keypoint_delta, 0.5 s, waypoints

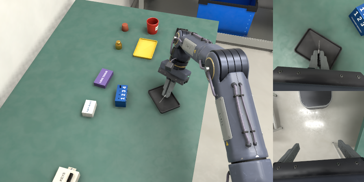R 515 707 561, 0 100 0, -99 0 15, 110. L 104 904 714, -28 89 -35, -78 0 62, 5. Camera 1774, -1 78 63, 100 1 0

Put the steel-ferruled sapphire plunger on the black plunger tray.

R500500500500500500500500500 L500500500485501512515501488
